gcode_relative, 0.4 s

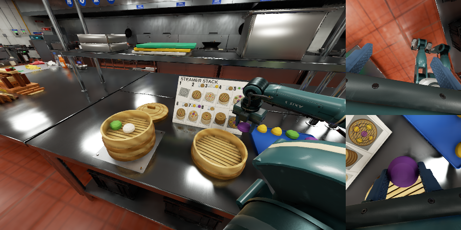R 292 -555 930, 3 -28 -96, -99 -11 0, 53. L 372 403 1208, 0 0 -100, 0 -100 0, 110. Base. Head -32 34. Camera 105 -47 1285, 70 -44 -56, -53 -85 0

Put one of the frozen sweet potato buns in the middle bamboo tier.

T1 G91 G1 X64.1 Y73.8 Z14.6 A-0.1 B0.1 C6.4 S43.1
